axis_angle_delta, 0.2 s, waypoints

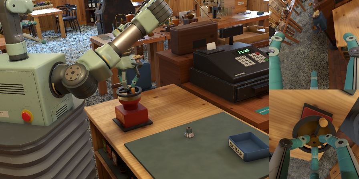R 436 -217 1069, 0 0 -100, -58 81 0, 22, tips 0 -19 146, 17 10 146, -15 11 145. L 420 239 1301, 82 -29 -50, -39 -91 -11, 142, tips 0 82 147, 71 -41 147, -71 -41 147. Base. Camera -832 -773 1590, 86 36 -36, 35 -93 -10

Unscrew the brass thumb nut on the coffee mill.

right position: -0.1 -0.1 0.1; rotation: 0.00 0.00 1.00 39.0; gripper: 0.8; thumb: 0.0 1.8 -0.9; index: -1.9 -1.7 -1.3; middle: 2.0 -1.0 -1.1
left position: 0.0 0.0 0.0; rotation: 0.99 0.06 0.08 0.1
base: 0.0 0.0 0.0
